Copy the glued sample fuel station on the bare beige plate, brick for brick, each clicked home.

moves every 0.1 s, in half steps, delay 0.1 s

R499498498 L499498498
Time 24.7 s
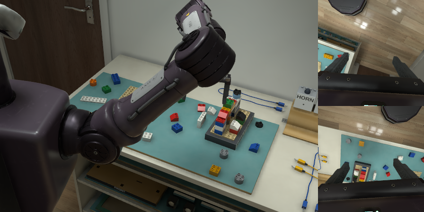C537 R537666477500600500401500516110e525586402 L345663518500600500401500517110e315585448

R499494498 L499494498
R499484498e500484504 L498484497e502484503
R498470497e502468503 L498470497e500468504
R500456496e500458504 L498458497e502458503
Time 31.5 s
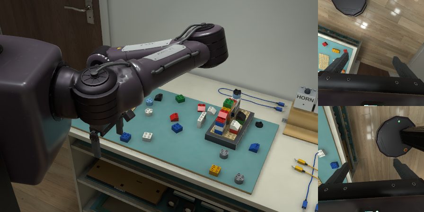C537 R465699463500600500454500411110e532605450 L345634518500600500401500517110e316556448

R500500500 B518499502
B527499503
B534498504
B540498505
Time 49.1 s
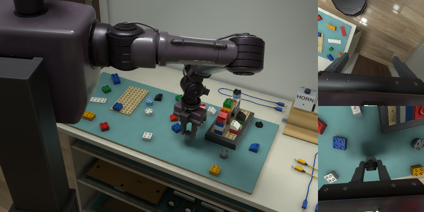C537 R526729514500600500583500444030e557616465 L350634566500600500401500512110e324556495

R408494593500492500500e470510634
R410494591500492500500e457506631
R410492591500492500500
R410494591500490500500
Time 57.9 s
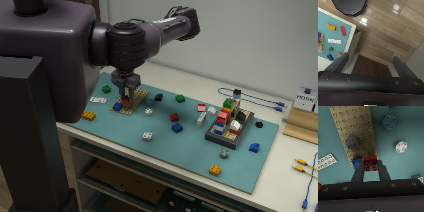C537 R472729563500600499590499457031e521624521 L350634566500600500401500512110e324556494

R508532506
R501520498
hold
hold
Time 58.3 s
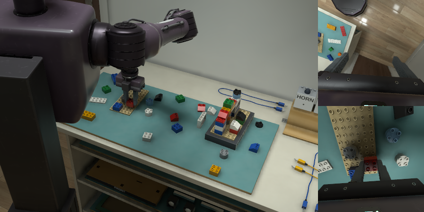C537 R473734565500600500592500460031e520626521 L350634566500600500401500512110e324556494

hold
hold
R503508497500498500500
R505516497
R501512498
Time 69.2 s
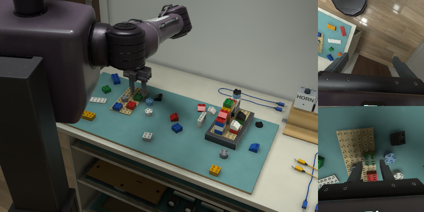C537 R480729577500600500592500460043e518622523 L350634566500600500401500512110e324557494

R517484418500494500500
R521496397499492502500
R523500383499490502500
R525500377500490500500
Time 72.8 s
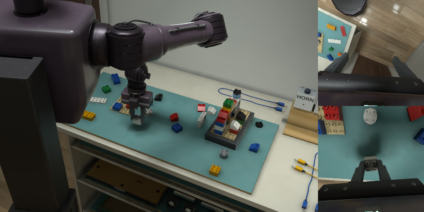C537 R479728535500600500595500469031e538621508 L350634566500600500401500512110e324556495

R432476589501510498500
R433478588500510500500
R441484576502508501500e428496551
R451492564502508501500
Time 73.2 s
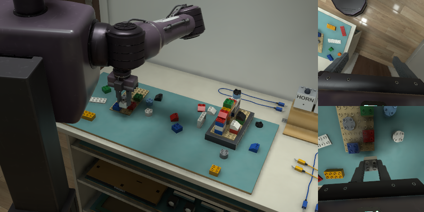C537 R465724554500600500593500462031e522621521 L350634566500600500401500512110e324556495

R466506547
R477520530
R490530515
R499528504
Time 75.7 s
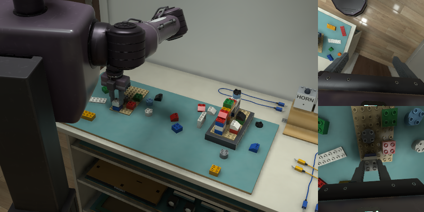C537 R459732562500600500592500460031e513626525 L350634566500600500401500512110e324556494

R503504497
R501510496
R501516496
R501516496
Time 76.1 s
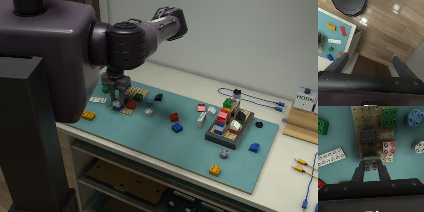C537 R460733563500600500591500460031e513627525 L350634566500600500401500512110e324556495

R501512496
hold
hold
R501506496500500500510
R500500497500500500512
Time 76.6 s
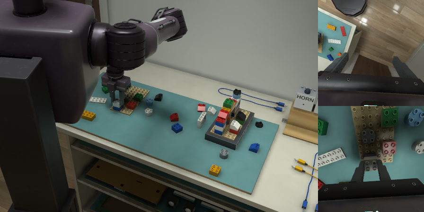C537 R460733563500600500591500460031e512627525 L350634566500600500401500512110e324556495

R500498497
hold
hold
hold
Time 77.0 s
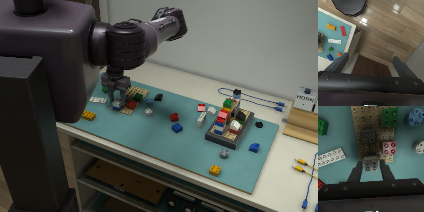C537 R459733563500600500591500460043e512627525 L350634566500600500401500512110e324556494

hold
R501496498
R501482498
R503466497
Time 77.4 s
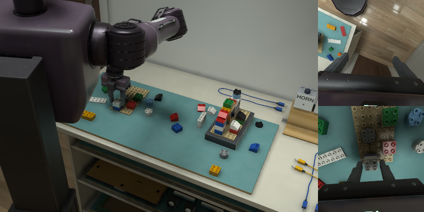C537 R459731563500600500591500460043e513626525 L350634566500600500401500512110e324556494

R514456496
R529456496500502500500
R554470496500514500500
R575486495500530500500
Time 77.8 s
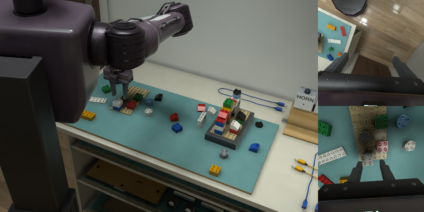C537 R465723562500600500590500456043e520621523 L350634566500600500401500512110e324556494

R598498496500546500500
R613506496500556500500e562496455
R620508494500560500500
R620504494500560500500
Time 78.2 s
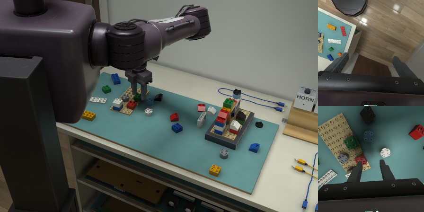C537 R489724562500600500565500424043e534621512 L350634566500600500401500512110e324556494

R619506493500560500500
R620506494500562500500
R620506494500562500500
R620506494500560500500
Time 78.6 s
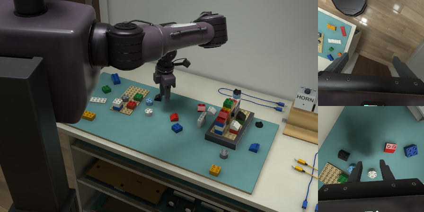C537 R515725561500600500523500403043e543621501 L350634566500600500401500512110e324556494

R620506494500560500500e519498471
R617504495501560498500
R613504496501558498500
R607508494498554499500
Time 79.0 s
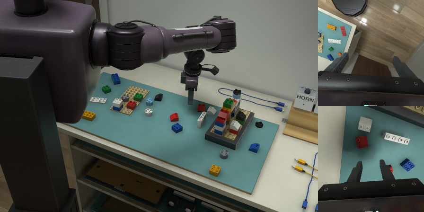C537 R541727560500600500478500402043e547622494 L350634566500600500401500512110e324556495

R592510497498542499500
R569518496501526498500
R542526497501512498500
R522528495
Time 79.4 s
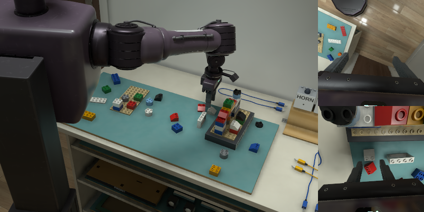C537 R558731559500600500457499410043e546625495 L350634566500600500401500512110e324556495

R507516501
R501504498
hold
hold
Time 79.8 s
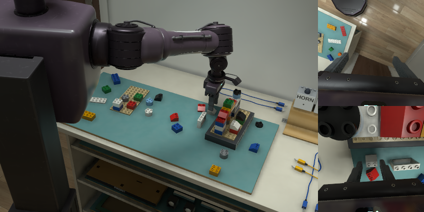C537 R559734559500600500457500410043e545626496 L350634566500600500401500512110e324556495

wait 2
R496498499
hold
R496498499
hold
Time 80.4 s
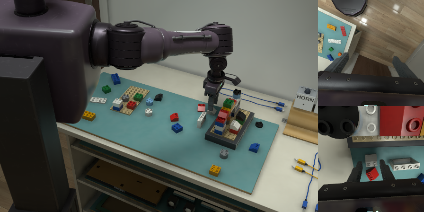C537 R559734560500600500457500410043e545626496 L350634566500600500401500512110e324556495

hold
hold
R497506497
R496514499
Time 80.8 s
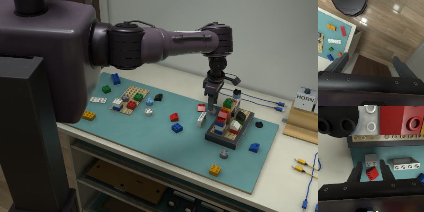C537 R558734560500600500457500410043e545626496 L350634566500600500401500512110e324556495

R496518499
R498518499
R500514497
R498508499500500500460
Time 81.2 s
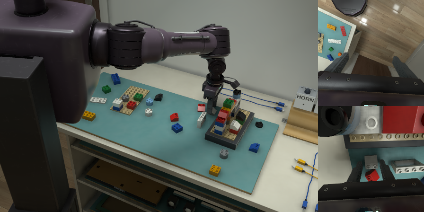C537 R558738560500600500457500410043e543629498 L350634566500600500401500512110e324556495

R498504496500500500460
R498500496501500498460
R500498497
hold
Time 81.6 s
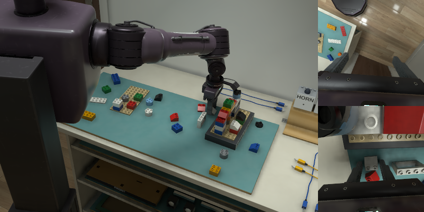C537 R558739560501600500457500410031e543629498 L350634566500600500401500512110e324556495

R498498499500500500469
R497494497
R497480497
R497462497
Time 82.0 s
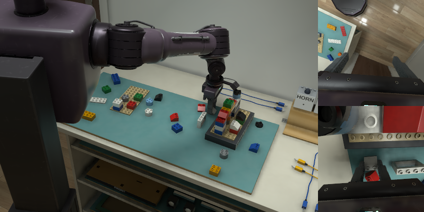C537 R558737560501600500457500410031e544628497 L350634566500600500401500512110e324556495

R487452500
R472450499e510472495
R445462500
R419474502499498502500
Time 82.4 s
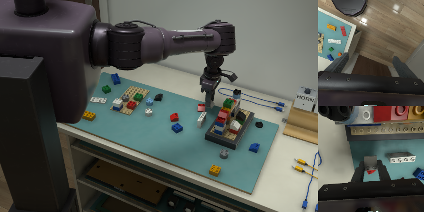C537 R552728560501600500457501410031e547623494 L350634566500600500401500512110e324556495

R397484504
R379486507
R373488505500498500500
R371488506e475506536
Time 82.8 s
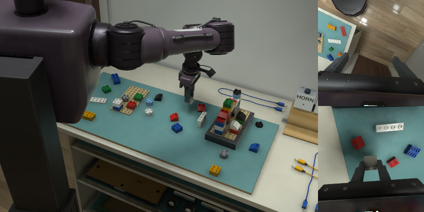C537 R527725562500600500458500409031e545623497 L350634566500600500401500512110e324556495

R371490506e467506545
R371490506e459508552
R371488506500498500500e452510554
R374488506e446512554
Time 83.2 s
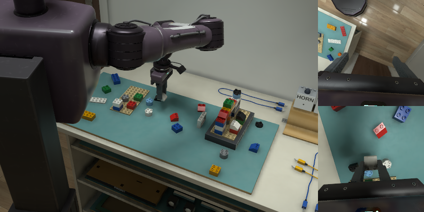C537 R498723564500600500459500409031e537625508 L350634566500600500401500512110e324556495

R385494505e443512551
R402498504499498502500
R424510503
R448524500
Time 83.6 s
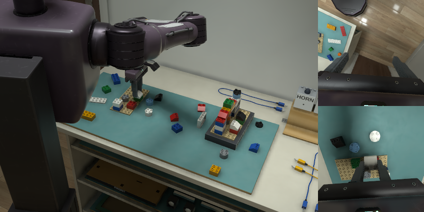C537 R476723565500600499460499408031e526628517 L350634566500600500401500512110e324556494

R474532499502500501500
R494532498
R503520497
R503506497
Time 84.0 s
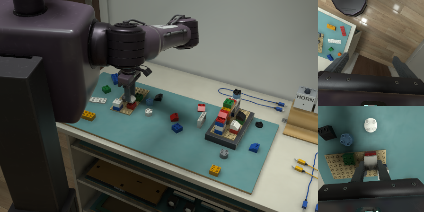C537 R473729565500600500460500408031e523631518 L350634566500600500401500512110e324556494

hold
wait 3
R504498498
hold
hold
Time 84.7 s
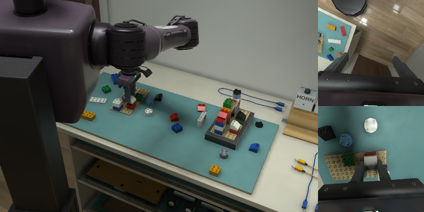C537 R473729566500600500460500408031e523631518 L350634566500600500401500512110e324556494

hold
R501508498501500498500
R500514500
R498512499
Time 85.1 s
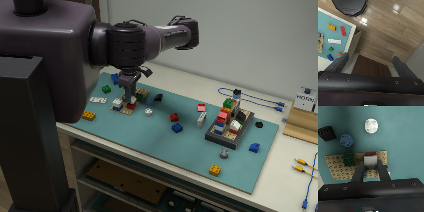C537 R473731566500600500460500408031e522632518 L350634566500600500401500512110e324556494

R498504496
R501500493
R505500494
R504500498
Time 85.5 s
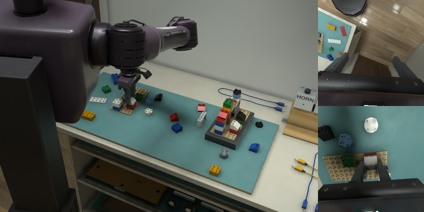C537 R473732565500600500460500408031e522632518 L350634566500600500401500512110e324556494

R499500502
hold
R500504497
R502512494
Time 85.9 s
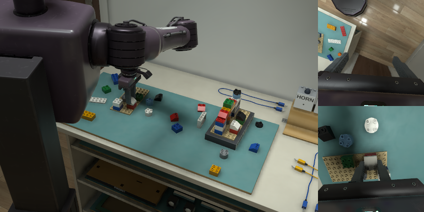C537 R473732566500600500460500408031e522632518 L350634566500600500401500512110e324556495

R502516494
R502516494
hold
hold
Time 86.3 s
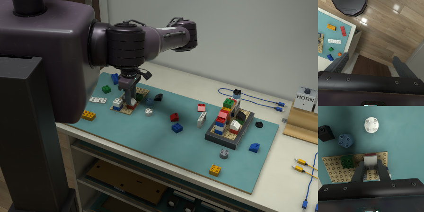C537 R473732566501600501460501408031e522633518 L350634566500600500401500512110e324556495

R501506496499500502510
R501500496499500502512
R501498496
R501498496500500500500
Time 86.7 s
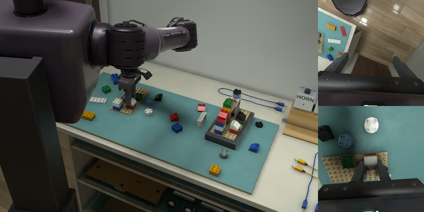C537 R473732566500600500460500408031e522633518 L350634566500600500401500512110e324556495

hold
hold
hold
R501496498
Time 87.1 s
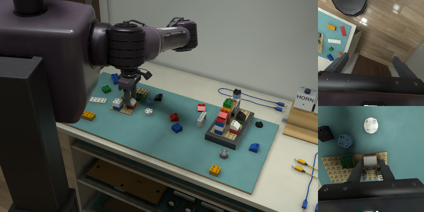C537 R473732566500600500460500408043e522633518 L350634566500600500401500512110e324556494

R501482498
R503466500
R513458506
R530460515500496500500
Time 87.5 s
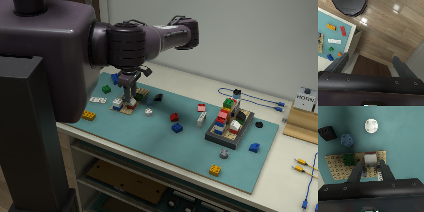C537 R474728566500600500460500408043e523631518 L350634566500600500401500512110e324556494

R550478527500492500500
R570498538500488500500
R585510546500484500500e502490501
R589516549500484500500e492488509
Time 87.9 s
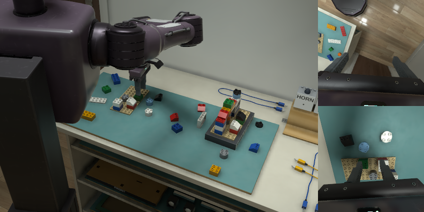C537 R488725575500600500468500405043e526627517 L350634566500600500401500512110e324556494

R579522543500486500500e485498508
R561526533502488501500
R537530518
R519532508
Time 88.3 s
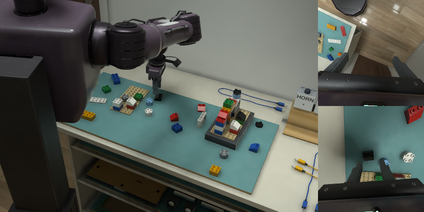C537 R502731582499600500476499403043e523628519 L350634566500600500401500512110e324556494

R507520504501500498500
hold
R500498497
hold
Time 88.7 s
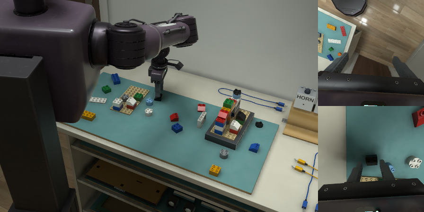C537 R503734583500600500477500403043e522630519 L350634566500600500401500512110e324556494

hold
R500506497
R497516497
R497520497
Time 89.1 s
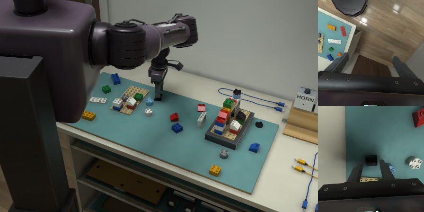C537 R503735583500600500476500403043e521631520 L350634566500600500401500512110e324556494

R498518496
R501514496
R500510497500500500460
R500504497500500500460
